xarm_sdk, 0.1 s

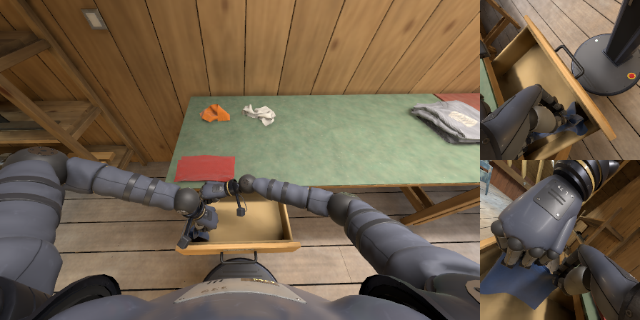R 403 154 804, -2 47 -88, -2 88 47, 0, tips 15 38 125, 20 52 126, 4 51 126, -13 47 122, -28 49 110. L 298 152 804, -1 47 -88, -2 88 47, 0, tips 14 -41 125, 20 -53 126, 4 -52 125, -12 -48 122, -28 -49 109. Base. Head 0 52. Camera 125 1 1453, 62 0 -79, 0 -100 0
right.set_servo_cartesian([403.1, 154.3, 803.7, 151.8, -0.2, -178.5])
right.set_gripper_position(0)
right.move_thumb(15.0, 37.9, 124.6)
right.move_index(20.2, 52.5, 126.1)
right.move_middle(4.1, 50.9, 125.8)
right.move_ring(-12.7, 47.0, 121.5)
right.move_little(-27.9, 49.3, 109.6)
left.set_servo_cartesian([297.9, 152.0, 804.1, 151.7, -0.1, -178.5])
left.set_gripper_position(0)
left.move_thumb(13.7, -40.7, 124.8)
left.move_index(20.5, -53.3, 126.0)
left.move_middle(3.9, -51.9, 125.1)
left.move_ring(-12.4, -48.1, 122.3)
left.move_little(-27.6, -48.9, 109.5)
base.move(0.0, 0.0, 0.0)
head.move(0.0, 52.0)

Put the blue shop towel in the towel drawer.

right.set_servo_cartesian([404.1, 139.4, 794.6, 151.8, -0.2, -178.5])
right.move_thumb(19.2, 72.9, 106.4)
right.move_index(19.4, 31.0, 116.2)
right.move_middle(4.4, 40.8, 120.3)
right.move_ring(-12.6, 46.4, 121.5)
right.move_little(-27.9, 50.0, 109.5)
left.set_servo_cartesian([299.2, 136.0, 794.6, 151.8, 0.0, -178.4])
left.move_thumb(19.6, -76.5, 105.9)
left.move_index(19.0, -32.9, 116.0)
left.move_middle(4.7, -42.6, 120.1)
left.move_ring(-12.2, -47.1, 121.9)
left.move_little(-27.5, -49.7, 109.4)
